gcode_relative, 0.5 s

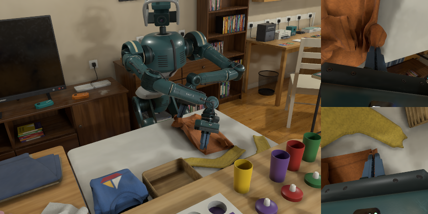R 598 -121 789, 32 -43 -85, -11 -90 41, 4. L 343 -89 835, 1 -44 -90, -17 -88 43, 3. Base. Camera 1445 -756 1496, -81 41 -42, 47 88 -6

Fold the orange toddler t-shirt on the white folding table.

T1 G91 G1 X0.7 Y10.1 Z-4.0 A-4.4 B-1.9 C1.1 S5.5
T2 G91 G1 X2.8 Y33.9 Z-16.0 A-6.4 B-4.5 C-6.7 S5.4
